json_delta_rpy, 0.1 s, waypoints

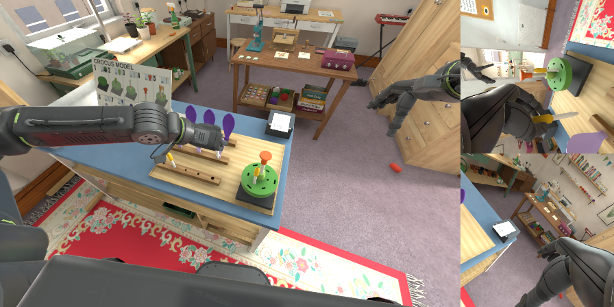R 476 -309 331, 0 0 -100, 100 0 0, 81, tips 13 -10 103, 18 89 104, 3 90 105, -11 90 102, -24 88 86. L 454 92 214, 66 -11 -74, 19 98 1, 10, tips 13 -28 104, 20 -50 105, 5 -51 105, -8 -34 52, -18 -33 47. Base. Head 7 52. Camera 128 9 587, 61 7 -79, 12 -99 0

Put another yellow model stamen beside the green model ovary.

{"right": {"position": {"x": -0.4, "y": 0.2, "z": 0.4}, "rotation": {"roll": 0.0, "pitch": -0.1, "yaw": 0.0}}, "left": {"position": {"x": 10.0, "y": -63.6, "z": 13.3}, "rotation": {"roll": -0.7, "pitch": 0.5, "yaw": 10.7}, "grip": 0.00, "thumb": {"thumb_x": 0.0, "thumb_y": -3.9, "thumb_z": -0.7}, "index": {"index_x": -0.5, "index_y": 2.6, "index_z": -0.8}, "middle": {"middle_x": -0.1, "middle_y": 1.9, "middle_z": -0.8}, "ring": {"ring_x": -0.1, "ring_y": -0.1, "ring_z": 0.7}, "little": {"little_x": 0.2, "little_y": 0.0, "little_z": 0.4}}, "base": {"forward": -0.1, "left": -0.6, "turn_left": 0.0}, "head": {"pan": -0.2, "tilt": 0.1}}
